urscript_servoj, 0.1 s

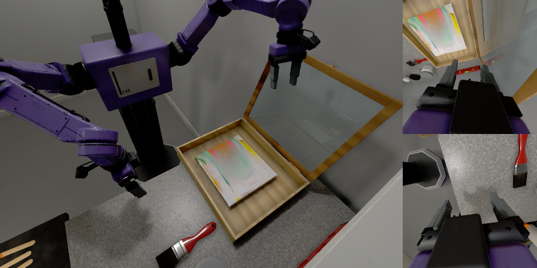R joints 137 29 40 91 -21 -77 -34, 551 -167 172, 5 15 -99, 100 0 5, 94. L joints 159 30 19 70 115 95 -48, 579 373 374, 30 2 -95, 40 91 15, 55. Torso joints 777. Camera 864 -139 714, -53 36 -77, 53 85 4
servoj([2.3949, 0.5140, 0.6938, 1.5834, -0.3636, -1.3452, -0.5953]) # right
rq_move(1) # right
servoj([2.7825, 0.5168, 0.3265, 1.2184, 2.0032, 1.6531, -0.8375]) # left
rq_move(105) # left
set_torso([0.777])

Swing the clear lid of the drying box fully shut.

servoj([2.3928, 0.5118, 0.6937, 1.5800, -0.3623, -1.3470, -0.5954]) # right
servoj([2.8107, 0.4425, 0.2792, 1.1168, 1.9864, 1.7470, -0.7119]) # left
